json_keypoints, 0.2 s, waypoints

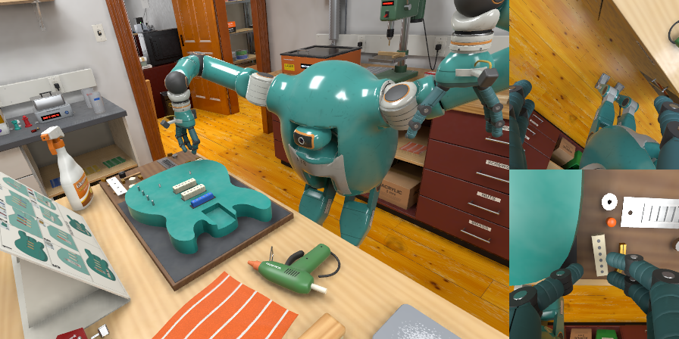R 325 -390 957, -1 -3 -100, -17 -99 3, 24, tips 0 -20 145, 12 21 146, -12 21 146. L 287 380 1134, 0 0 -100, 50 -87 0, 126, tips 0 75 145, 12 -74 147, -12 -74 147. Base. Camera 959 438 1397, -67 -57 -48, -60 79 -11
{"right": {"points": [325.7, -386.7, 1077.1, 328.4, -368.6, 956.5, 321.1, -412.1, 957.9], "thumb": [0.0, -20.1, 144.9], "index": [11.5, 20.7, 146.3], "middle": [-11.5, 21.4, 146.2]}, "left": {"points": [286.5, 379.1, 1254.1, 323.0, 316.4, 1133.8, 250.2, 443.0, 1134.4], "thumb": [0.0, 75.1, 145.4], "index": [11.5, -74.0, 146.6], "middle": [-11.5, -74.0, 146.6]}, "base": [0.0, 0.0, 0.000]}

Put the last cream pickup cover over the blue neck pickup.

{"right": {"points": [316.7, -397.5, 1056.1, 317.0, -377.6, 935.6, 313.4, -423.5, 936.8], "thumb": [0.0, -22.6, 145.2], "index": [11.5, 20.5, 146.7], "middle": [-11.5, 21.1, 146.5]}, "left": {"points": [286.7, 379.0, 1254.1, 323.2, 316.4, 1133.7, 250.4, 443.1, 1134.5]}}
